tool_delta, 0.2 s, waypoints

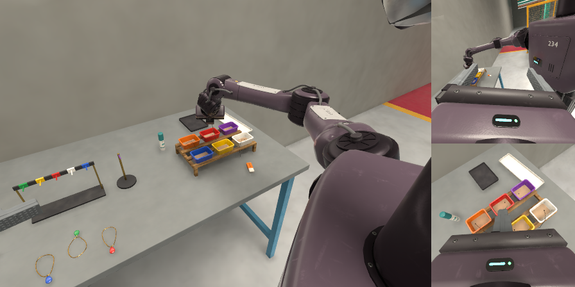R -20 523 908, 1 71 70, 100 0 -1, 0. L -164 228 125, 73 7 68, 64 28 -71, 110. Base. Camera 730, 0 58 81, 100 0 0

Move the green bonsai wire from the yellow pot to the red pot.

R499496517496500504500 L500500500500500500500 B500500500
